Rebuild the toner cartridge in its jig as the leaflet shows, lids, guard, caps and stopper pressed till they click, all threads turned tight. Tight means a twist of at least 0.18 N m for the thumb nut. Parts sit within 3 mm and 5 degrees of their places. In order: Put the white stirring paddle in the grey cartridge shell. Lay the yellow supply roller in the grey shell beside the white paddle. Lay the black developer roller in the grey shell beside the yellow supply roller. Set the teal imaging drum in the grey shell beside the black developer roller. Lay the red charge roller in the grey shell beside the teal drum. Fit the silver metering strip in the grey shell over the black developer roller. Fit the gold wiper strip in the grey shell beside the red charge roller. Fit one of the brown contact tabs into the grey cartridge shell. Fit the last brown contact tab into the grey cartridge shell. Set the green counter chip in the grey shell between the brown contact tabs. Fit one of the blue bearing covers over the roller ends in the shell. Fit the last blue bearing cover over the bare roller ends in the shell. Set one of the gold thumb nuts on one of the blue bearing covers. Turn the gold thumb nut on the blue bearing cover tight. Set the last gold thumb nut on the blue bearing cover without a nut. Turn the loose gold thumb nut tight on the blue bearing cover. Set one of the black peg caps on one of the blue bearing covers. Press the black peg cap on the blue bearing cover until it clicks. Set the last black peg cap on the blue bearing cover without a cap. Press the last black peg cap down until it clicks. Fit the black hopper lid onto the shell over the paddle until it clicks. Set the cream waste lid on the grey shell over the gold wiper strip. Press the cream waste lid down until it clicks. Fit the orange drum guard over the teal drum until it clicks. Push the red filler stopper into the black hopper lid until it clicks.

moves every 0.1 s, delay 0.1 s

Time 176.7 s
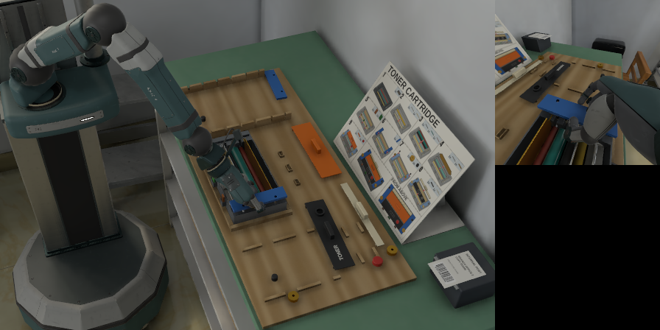C545 R511831547551580531535514407018t517525607i518570607m506545562e420720583

hold
R499501500
hold
hold
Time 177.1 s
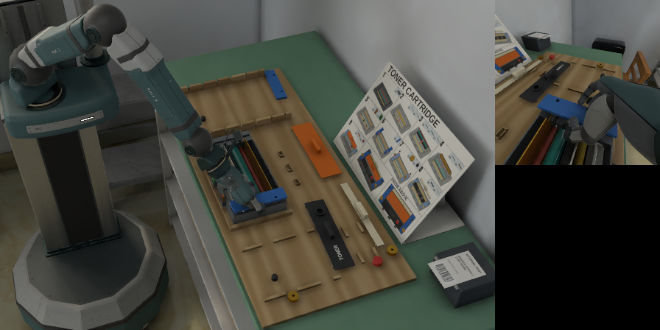C545 R511831547551580531535514407018t517525607i518570607m506545562e420720582

hold
R500500500
R500502501
R500504501
R500504501
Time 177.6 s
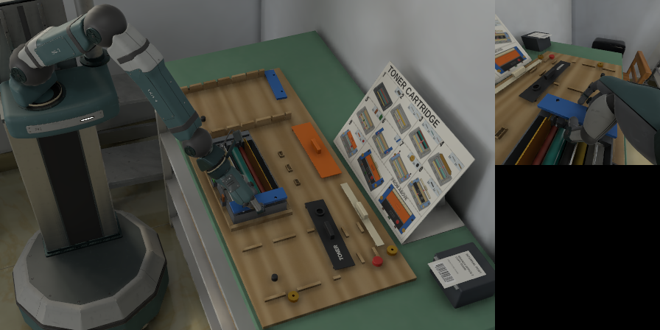C545 R511832547551580531535514407018t517525607i518570607m506545562e421720582

R500504501
R500504500
R500505500t502509497
R500504500
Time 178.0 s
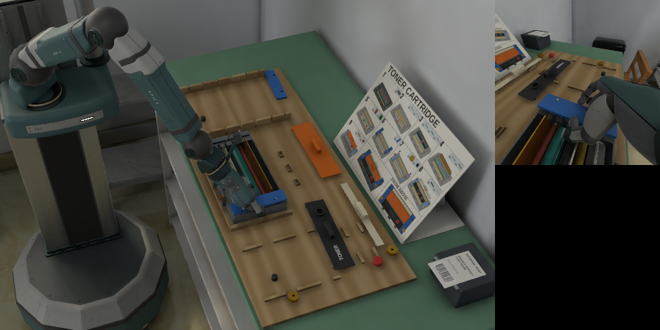C545 R511834547551580531535514407018t517525607i518570607m506545562e421721582

R500503499
hold
R500502500i500493498
hold
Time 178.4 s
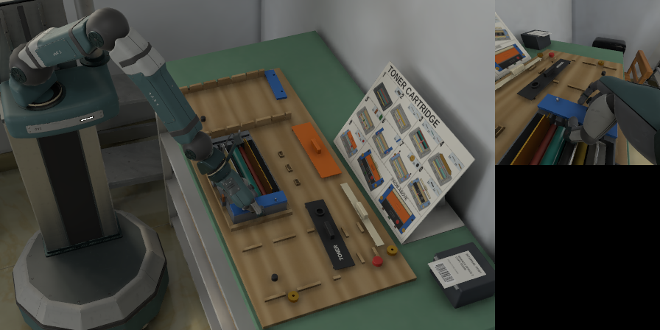C545 R511835547551580531535513407018t517525607i518570607m506545562e422722582

hold
R500500500500500500500
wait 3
R500500500
hold
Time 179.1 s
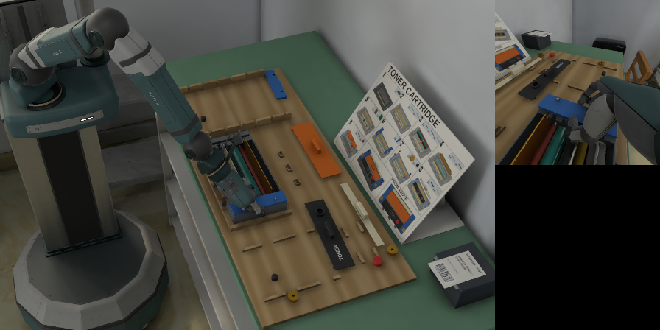C545 R511835547551580531535513407018t517525607i517570607m506545562e422722582

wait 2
Rt501506498i501494498
Rt500502499i500498499
Rt500499500i500501500
Rt500496500i500504500
Rt499494501i499505500
Rt499495500m500499502
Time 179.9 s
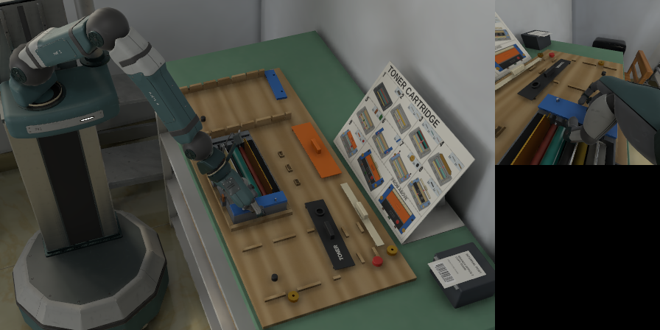C545 R511835547551580531535513407019t517524607i517571607m506545562e422722582

Rm500499507
Rm500499509
Rm500499507
Rm500500505
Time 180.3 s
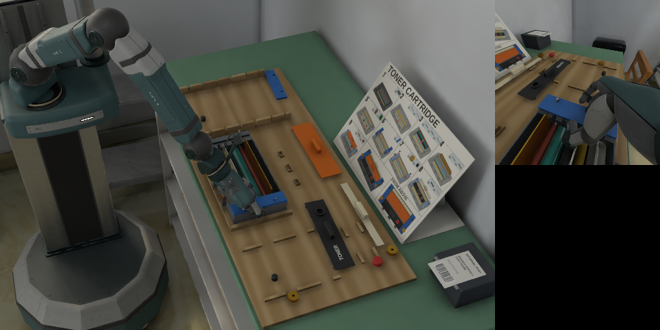C545 R511835547551580531535513407025t516519607i516575607m506544569e422722582

hold
hold
R500495500m500500501
R500490501t500498500i500502501
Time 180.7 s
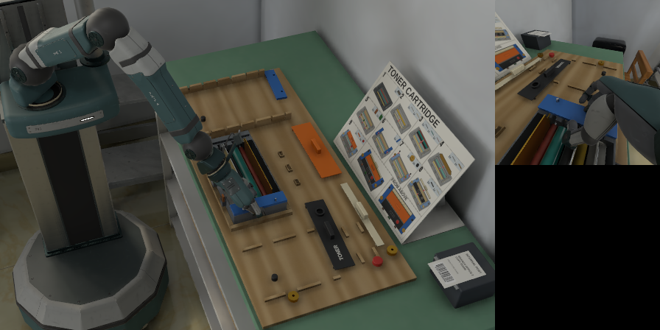C545 R511835547551580531535513407025t516519607i516575607m506543573e422722582

R500484505500499501500
R501482512499497501500i500502500
R503487528497492502500
R506495543496487503500
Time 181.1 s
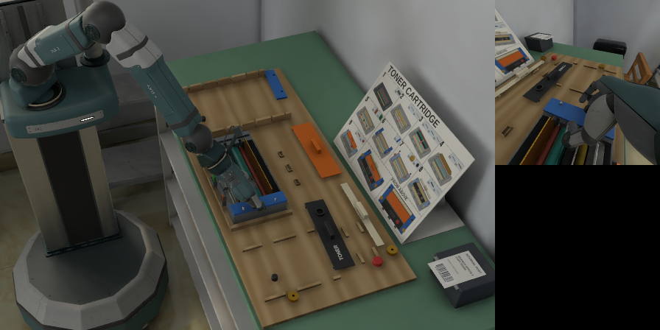C545 R511830549550581531536514408028t516517607i516577608m506543574e419718584

R507499551495485504500
R507502553495484504500
R507502553495484503500
R507503554495484502500
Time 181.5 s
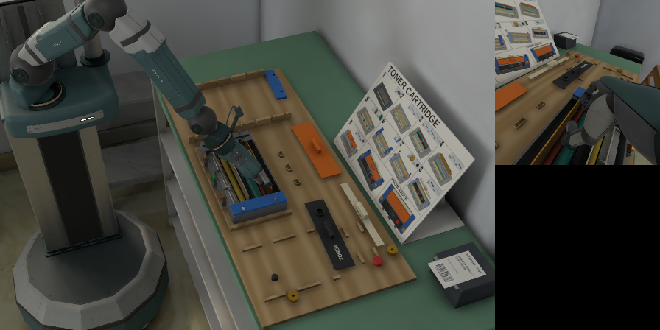C545 R513828569538586535555509417028t516517607i516578607m506543574e420715592

R507503555494483502500
R507503555494483503500
R507503554495483503500
R507503554495484502500
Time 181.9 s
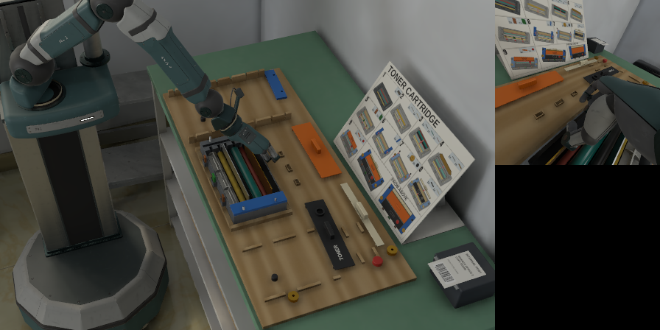C545 R515829592526590535573505432028t516517607i516578607m506543574e422715601

R507503555495484501500
R507503555495483501500
R506503555494483501500
R506503555494483501500
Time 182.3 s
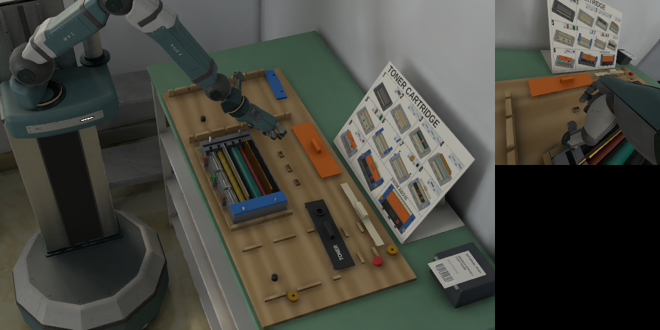C545 R518831614516593532588502452028t516517607i516578607m506543574e425716611

R506502555495484501500
R506503555495484501500
R505503555495484501500
R505503555494484500500
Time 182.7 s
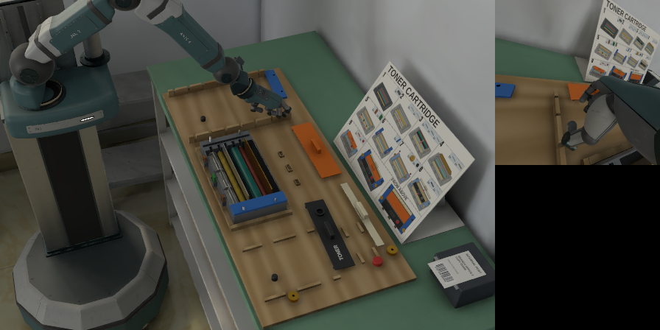C545 R520833637506596527597501475028t516517607i516578607m506543574e427719620

R505503555494484500500
R505503555495484500500
R505503555495484499500
R505503554495485499500
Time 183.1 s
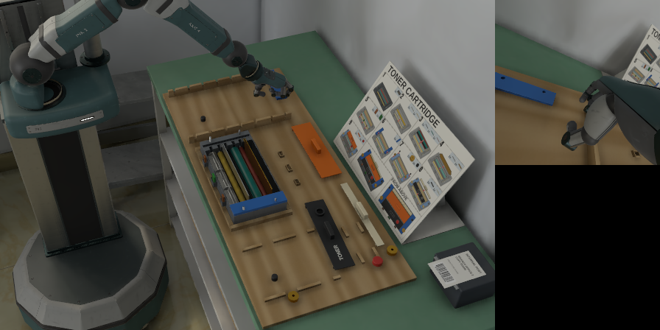C545 R522834660500598519600500499028t516517607i516578607m506543574e429725631

R505503551495486499500
R504503546496487499500
R502502537497490499500
R501501526498493499500
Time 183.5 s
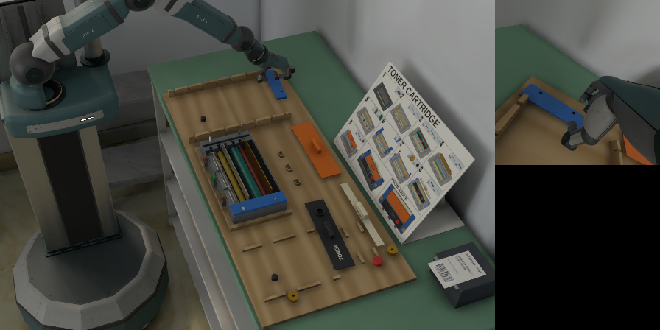C545 R524835678498599512598500519028t516517607i516578607m506543574e431733640

R500500514
R500500504500499500500
hold
hold
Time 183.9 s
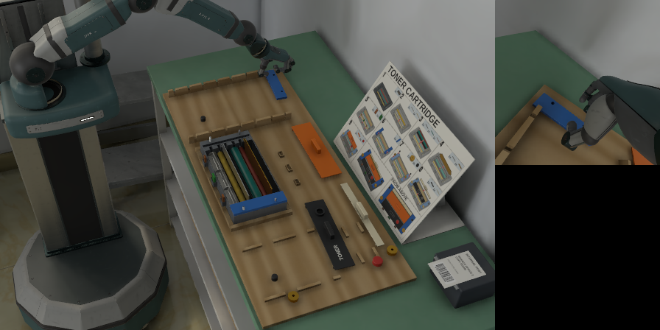C545 R525836688498600509596500527028t516517607i516578607m506543574e431736643

R500511500
R500522500500499499500
R501523500
R500516500500500500500t500505499i500494500
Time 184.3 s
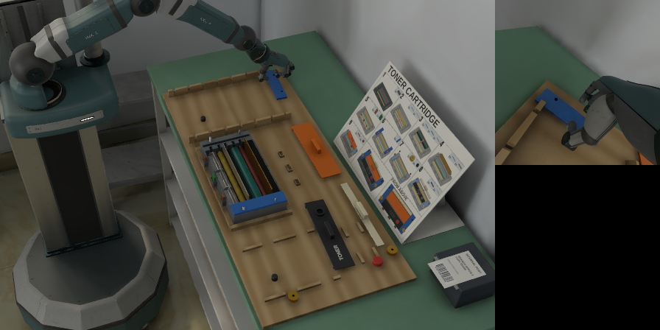C545 R525842688498600508596499528028t516517607i516578607m506543574e432739644

R499511499t501511499i501488500
R500508499t500505500i500499500
Rt500503499i500499499m500500499
R500501500t499496500i500498500m500500501
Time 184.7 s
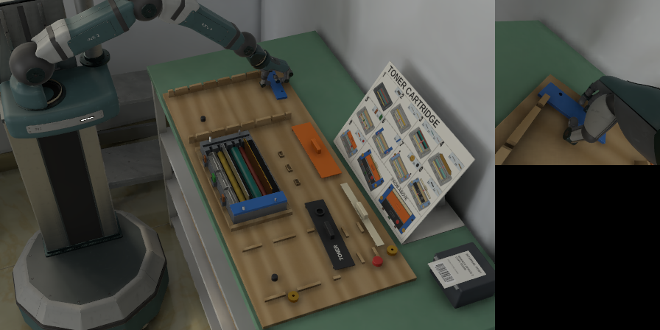C545 R525847687498600508596500528018t517524606i517572607m506543574e434742644

Rt500499499i501493499m500500498
Rm500500497
Rt501502499i501496499
Rt500503500i500496500m500500497
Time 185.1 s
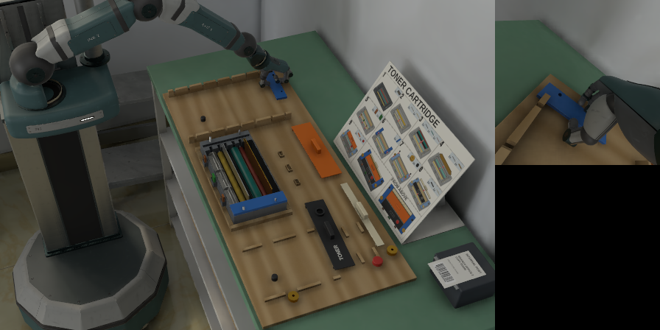C545 R525847688498600508596500528019t516522606i517568607m506543572e434743644

Rt500504499i501495499m500500497
Ri501494498
Rt500504498m500500498
hold
Rt500505498i501492497m500501498
hold
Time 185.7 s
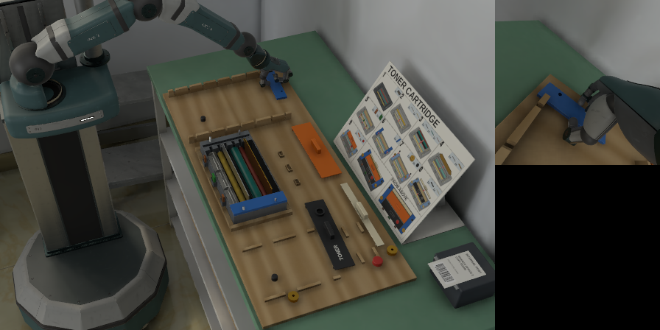C545 R525846688498600508596500528018t517523607i517568608m506544568e434742644

R500500500t500506498i502491497m500501498
R500496500t500507497i502490496m500500497
R500491500500499499500
R503484502497495497500
R506480504494491495500
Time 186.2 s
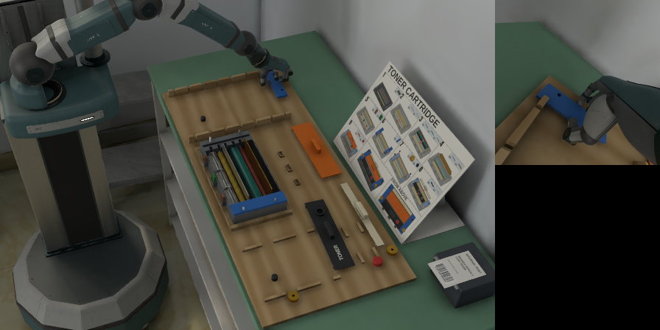C545 R525845688498600508596500528018t517523607i518568608m506545564e433741644

R510479507491485492500
R513479509488481489500
R514480510486479488500
R514480510486479487500
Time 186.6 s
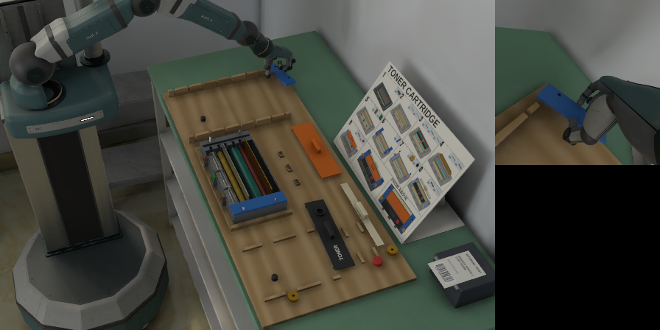C545 R530836690509599496588494548018t517523607i518568608m506544564e432739645

R514480510486479487500
R514480509485480487500
R514481509485480486500
R513481509485481486500
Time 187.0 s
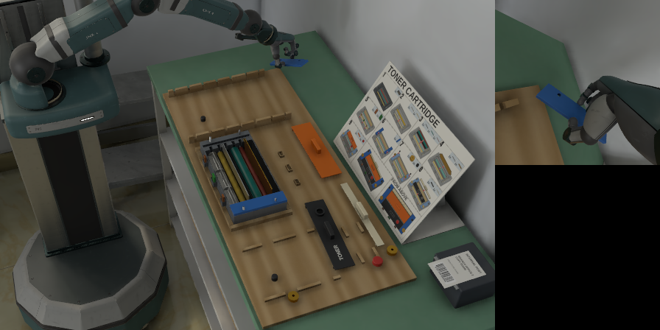C545 R537827693531593481567492574018t517523607i518568608m506544564e432740646

R511483508486483488500
R509487506489487490500
R506492503494493494500
hold
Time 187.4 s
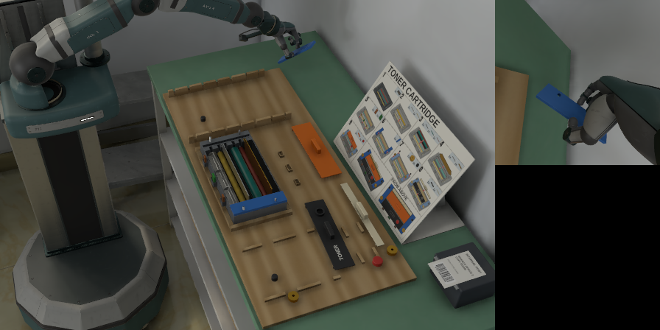C545 R543820697553581474545499589018t517523607i518568608m506544564e431741648

hold
R500500500500500500500
hold
hold
hold
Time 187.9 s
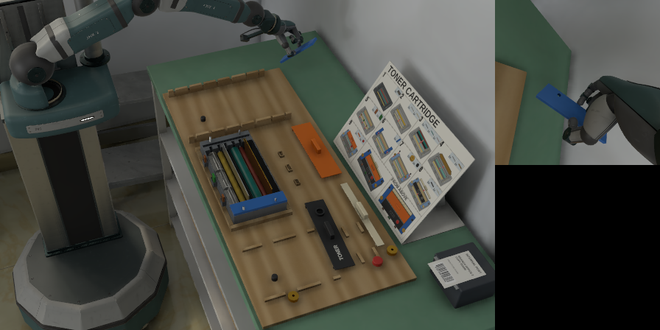C545 R544819697555579474543500590018t517523607i518568608m506544564e431741648

B503500500
B510500500
B517500500
B524500501
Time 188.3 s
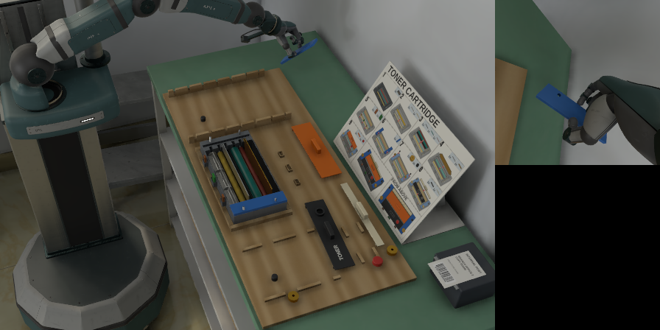C545 R544819695555579474543500590018t517523607i518568608m506544564e432741646

B531500501
B537500501
B543500501
B549500501
